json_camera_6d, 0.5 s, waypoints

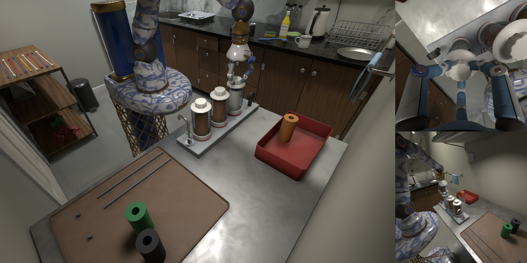R 162 -219 807, 5 74 67, -99 -7 15, 34, tips 0 -26 145, 20 12 145, -21 13 145. Base. Camera 582, -4 -74 -67
{"arm": {"position": [0.162, -0.219, 0.807], "rotation": [-0.161, 0.670, -0.725, -0.986, -0.074, 0.151], "gripper": 0.034, "thumb": [0.000, -0.026, 0.145], "index": [0.020, 0.012, 0.145], "middle": [-0.021, 0.013, 0.145]}, "base": [0.000, 0.000, 0.000]}

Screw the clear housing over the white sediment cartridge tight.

{"arm": {"position": [0.163, -0.221, 0.805], "rotation": [-0.008, 0.674, -0.739, -0.999, 0.027, 0.036], "gripper": 0.038, "thumb": [0.000, -0.029, 0.145], "index": [0.023, 0.013, 0.145], "middle": [-0.023, 0.014, 0.145]}, "base": [0.000, 0.000, 0.000]}
